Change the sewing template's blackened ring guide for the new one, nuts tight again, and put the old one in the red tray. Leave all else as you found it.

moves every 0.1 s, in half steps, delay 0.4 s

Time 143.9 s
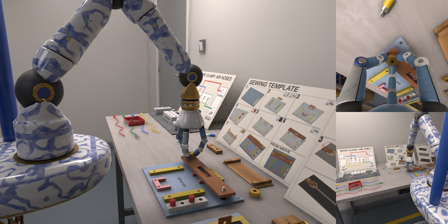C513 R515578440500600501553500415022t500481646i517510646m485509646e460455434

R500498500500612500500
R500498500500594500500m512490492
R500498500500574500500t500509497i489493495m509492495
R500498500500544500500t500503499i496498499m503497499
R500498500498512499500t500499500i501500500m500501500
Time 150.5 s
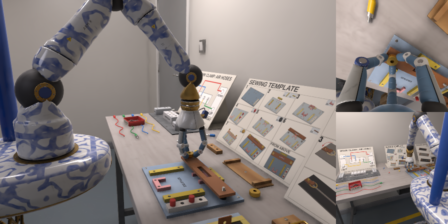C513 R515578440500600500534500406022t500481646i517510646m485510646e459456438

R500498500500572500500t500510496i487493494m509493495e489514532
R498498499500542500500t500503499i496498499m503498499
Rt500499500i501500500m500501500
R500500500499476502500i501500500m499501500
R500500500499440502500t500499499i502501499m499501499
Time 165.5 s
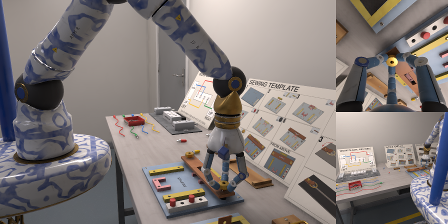C513 R532577389500600500439501579022t500481646i517509645m483509646e471461384

R496500499500614500500
R496500499499614502500
R496500499499616502500
R494500501500616500500
R494500501500616500500t500509496m517491492
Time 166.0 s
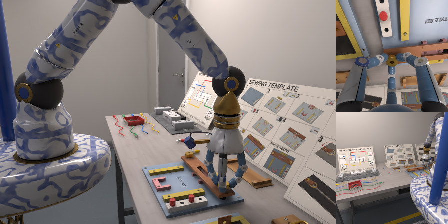C513 R532577389501600500532500595022t500482646i516510645m483509646e472460393

R494500501500614500500
R496500502500614500500
R496500502500614500500
R496500502500614500500
R496500502500616500500t500508496m515489491
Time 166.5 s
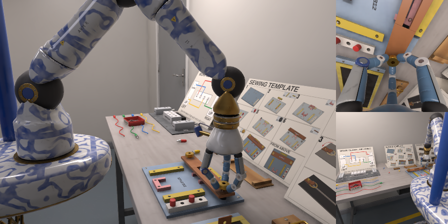C513 R532577389501600500600499504022t500483645i517511645m484511646e473460402

R499500502500616500500
R499500502500614500500i482494492
R499500502500616500500
R499500502500616500500
R499500502500614500500
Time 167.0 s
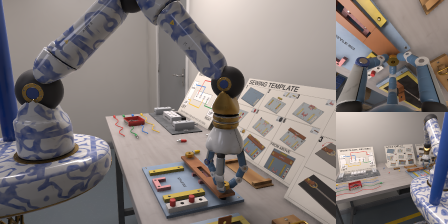C513 R532577389501600500559499419022t500483645i519510646m485511646e474461412

R499500502500616500500
R499500502500616500500e509526544
R498500499499612502500i482494492m514491493
R498500499499594502500
R498500499500574500500t500508496i487496494m511494494
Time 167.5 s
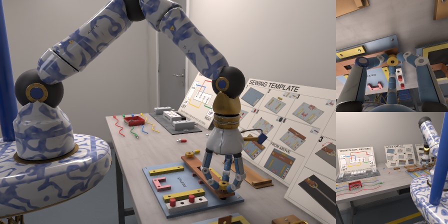C513 R532577389501600500456500410022t500482646i518510645m485510646e476465421

R497500500500544500500t500503499i496499498m504498498
R499500502500512500500t500499500i501500500m500501500
R497496500500474500500i501501500
R496494499500442500500t500499500i501501500m499501500
R496496499499414502500t500499500i502502500m499501500
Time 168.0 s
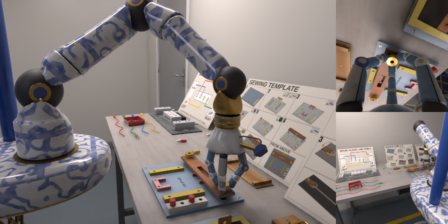C513 R532577389500600500401500486022t500481646i517510645m484509646e478471430

R498498499499394502500t500499499m498502499
R500498500500384500500t500499499i501500500
R500498500502384501500
R500500500502386501500m499500500
R501500498500384500500t500499500i500501500m498501501
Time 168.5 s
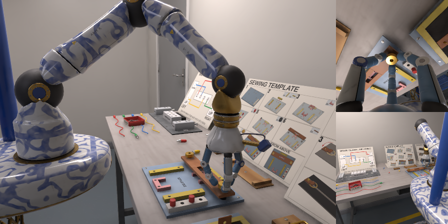C513 R532577389500600499418500443028t500477647i520511646m482510646e477468428

R500498500500384500500
R500498500502384501500
R500500500502386501500i501500500m499500500
R500500500502386501500m499500500
R500500500502386501500t500499500
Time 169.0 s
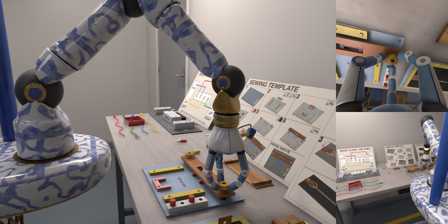C513 R532577389500600499514499401031t500476646i521511646m480512646e475463418

R500500500500386500500t500499501i501501501
R500500500500386500500
R500498500502384501500
R500498500500384503500m499500500
R500500500500386500500
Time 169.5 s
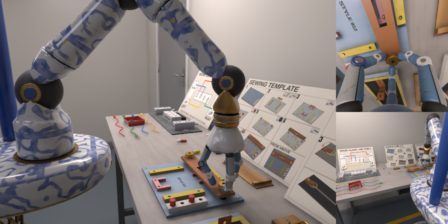C513 R532577389500600500594500467033t500475646i521512646m479512646e474460408

R500500500500386500500
R498500499500386500500
R500500500502384501500
R500500500500386503500
R500500500500386500500e498504473
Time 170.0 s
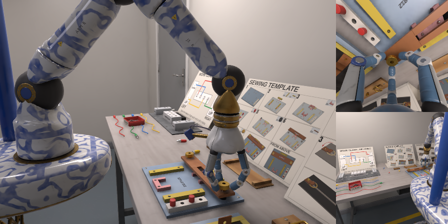C513 R532577389501600500573500569035t500475647i522513647m478512646e472459398

R500500500500386500500
R500500500500384500500
R500500500500388500500t500503500i497498500m502499500
R500500500500404500500t500505500i495497500m504498500
R500500500502426501500t500505500
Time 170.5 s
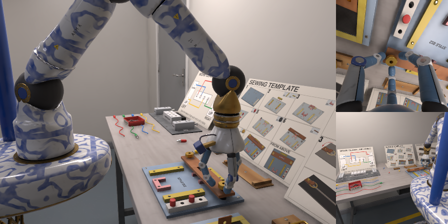C513 R532577389500600500473500596035t500475647i522513647m478512646e471460389

R500500500500460500500t500502500i495497500m504498501
R500500500500488500500i499500499m502499500
R499498502500498500500t500505498i495497498m505498498
Rt500511495i490494494m510494494
R500500500500506500500t500515493i484491491m515492491
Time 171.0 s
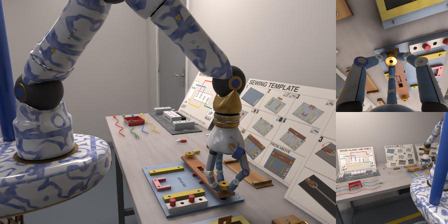C513 R532577389500600500409500541027t500479647i518510647m481511646e470462381

R498500499500530500500i486492492m514492492
R497498500500558500500
R497498500500586500500m512491493
R497498500500606500500
R497498500500616500500
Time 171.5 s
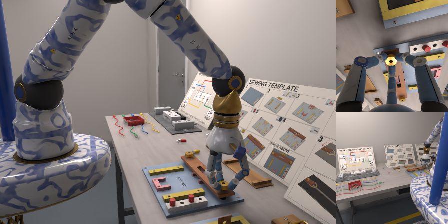C513 R532577389500600500410500543022t500480646i515509645m484510645e470462381

R497498500500616500500
R497498500500616500500i489492493m514491492
R497498500500616500500
R497498500500616500500
R497498500499616502500
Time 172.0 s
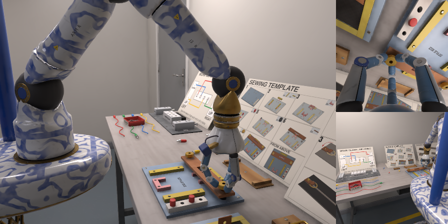C513 R532577389500600500478500598022t500480646i514509645m483510646e471460388

R497498500499616502500
R497498500500616500500
R497498500500616500500t500511495i489491494m514488492
R497498500500616500500
R497498500500614500500
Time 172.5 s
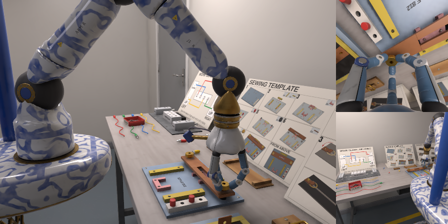C513 R532577389500600500576500565022t500481646i514509645m483511646e472459397

R497498500499614502500
R497498500499616502500
R497498500498616499500
R496498499498616499500i487490493
R497498500500616500500
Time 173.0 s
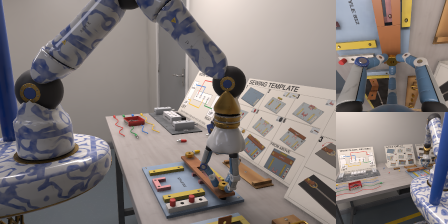C513 R532577389500600500593500463022t500482646i515510646m483511646e474460406

R497498500500616500500e506514542
R497498500500614500500
R497498500500616500500i485492492m512488492
R497498500500616500500
R497498500499616502500
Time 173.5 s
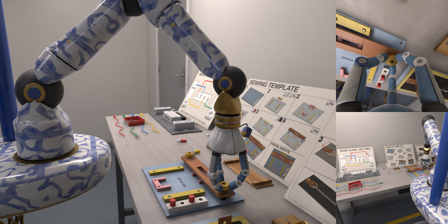C513 R533577389500600500509500400022t500481646i516509646m484511646e475463415

R496498502499612502500
R497498500498596499500
R497498500498576499500t500510496i490495495m509492495
R499498502500544500500t500503499i497498499m503497499
R499498502500512500500t500499500i501500500m500501500
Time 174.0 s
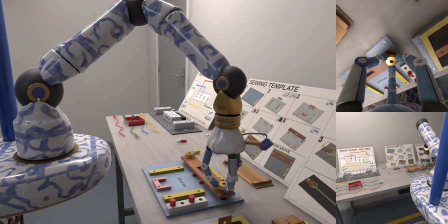C513 R532577389500600500416500445022t500480646i516508646m484510645e477467425

R499498502500474500500i501501500m499501500
R499498502499442502500t500499500i501501500m498501500
R499498502500414503500t500498500i502501500m498501500
R499500502502394501500t500498499i503501499
R500500500502386501500
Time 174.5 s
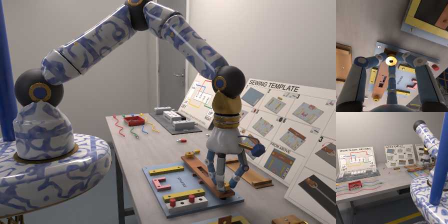C513 R532577389501600500401501486025t500478647i517509646m483510646e478470430

R500500500500384500500
R500498500500384500500i501500500e494484468
R500498500502384501500
R500500500502384501500
R500500500502386501500
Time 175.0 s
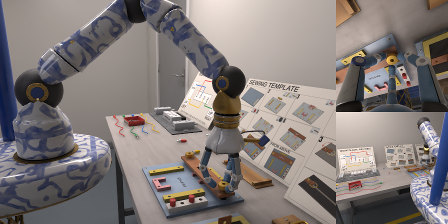C513 R532577389500600500450500413031t500476646i520511646m481511646e477466423

R500498500502386501500
R500500500502384501500m499500500
R500500500502384501500i500501500m499501500
R500500500500384500500m498501500
R500500500500386500500i501501501
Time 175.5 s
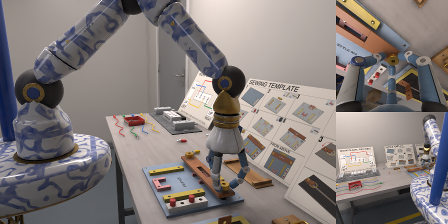C513 R532577389500600500554500416032t500475646i521511646m481511646e475462414

R500498500502386501500t500499501
R500498500502384501500
R500500500502384501500
R500500500502384501500
R500500500500386500500
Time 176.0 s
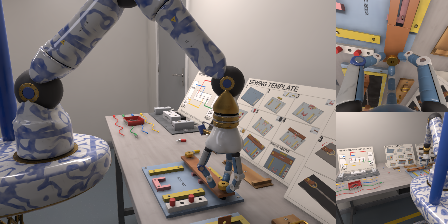C513 R532577389500600499600500510033t500475646i521512646m479512646e473460404

R498500499500386500500
R498500499500384500500m499500501
R500500500502384501500e496504472
R500500500502386501500
R502500501500386500500
